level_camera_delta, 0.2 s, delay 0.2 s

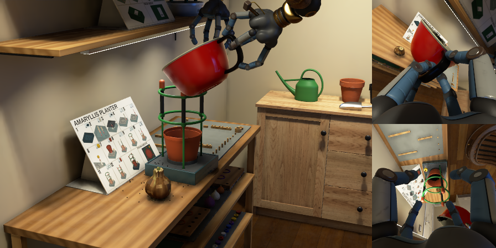R 102 277 2104, -14 97 -22, 23 -18 -96, 109, tips 0 -65 179, 64 0 179, 0 64 179, -64 0 179. L 158 227 1643, -71 52 46, -45 -85 27, 97, tips 0 50 178, 6 1 177, 0 -66 177, -6 1 177. Base. Camera 775, 0 29 96, 100 0 0

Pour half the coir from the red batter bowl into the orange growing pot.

R500500499500500500501t500501500i500500500m500500500r500500500 L442521445511501516485t500464484i451499448m500564470r549499449 B500500500
